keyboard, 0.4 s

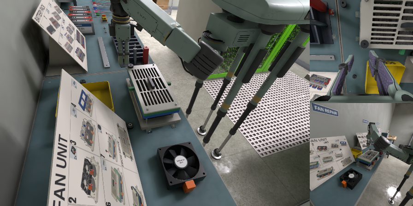R -107 369 649, -1 100 0, 34 0 -94, 41. Base. Camera 513, 7 70 71, 100 -9 0

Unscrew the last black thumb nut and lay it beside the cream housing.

> d28 f15 w4 e35
